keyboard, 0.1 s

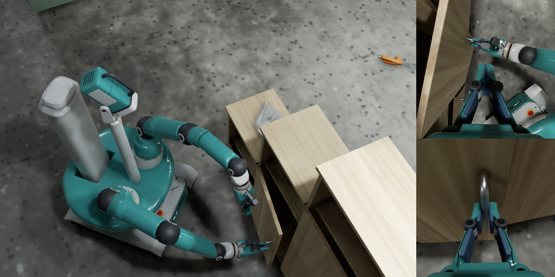R 202 2069 630, 91 37 20, 22 0 -98, 9. L 119 1781 693, 19 90 -39, -89 0 -45, 0. Camera 2393, -2 87 50, 100 2 0

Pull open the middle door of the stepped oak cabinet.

R> a18 e1 x9
